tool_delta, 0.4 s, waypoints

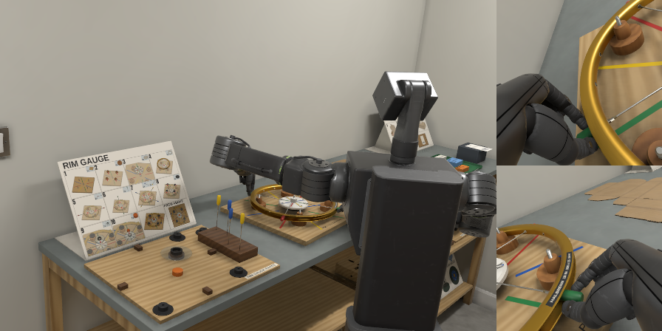R 380 734 1808, -73 63 25, 32 0 95, 4, tips 13 28 104, 13 52 105, 6 38 53, -9 36 47, -18 34 44. L 56 729 1916, 12 99 -3, -29 0 -96, 5, tips 13 -26 104, 14 -49 105, 5 -38 53, -8 -36 48, -17 -33 44. Base. Camera 787, 2 31 95, 100 -7 0

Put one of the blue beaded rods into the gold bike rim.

R500500500500500500510t500493500i500507500m500500505r500498505l500499504 L500500500500500500510t500506500i499491500m500501503r500500503l500500500 B500500500
